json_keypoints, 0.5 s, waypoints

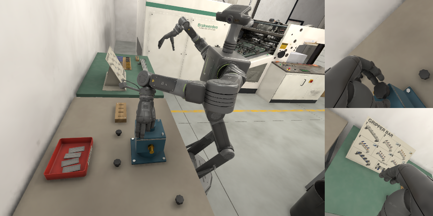R 332 -385 365, 0 0 -100, 100 0 0, 96, tips 15 -12 123, 21 106 124, 4 106 125, -13 107 122, -28 104 102. L 420 438 182, 1 0 -100, 10 -100 0, 36, tips 15 -21 124, 24 -73 125, 6 -72 125, -10 -41 66, -21 -39 59. Base. Camera 373 945 641, -5 -84 -54, -99 -2 13
{"right": {"points": [332.3, -385.1, 485.1, 274.1, -385.2, 365.1, 390.1, -385.3, 365.0], "thumb": [15.0, -12.0, 123.1], "index": [21.1, 105.6, 124.2], "middle": [4.0, 106.3, 125.3], "ring": [-12.5, 106.7, 121.6], "little": [-28.1, 104.4, 102.2]}, "left": {"points": [419.0, 438.4, 301.6, 423.1, 410.4, 181.7, 417.6, 466.3, 181.6], "thumb": [14.9, -21.2, 124.4], "index": [23.9, -72.6, 125.4], "middle": [6.1, -72.2, 125.2], "ring": [-9.9, -40.8, 66.2], "little": [-21.4, -38.6, 59.3]}, "base": [0.0, 0.0, 0.000]}

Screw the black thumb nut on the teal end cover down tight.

{"right": {"points": [332.9, -385.1, 485.1, 274.8, -385.2, 365.1, 390.8, -385.2, 365.0]}, "left": {"points": [421.2, 437.6, 302.0, 435.9, 420.8, 182.0, 405.1, 454.1, 182.1], "thumb": [14.8, -23.4, 124.4], "index": [23.9, -62.0, 125.5], "middle": [6.1, -66.7, 125.3], "ring": [-10.0, -41.0, 65.7], "little": [-20.6, -38.1, 58.5]}, "base": [-0.1, -0.1, 0.000]}
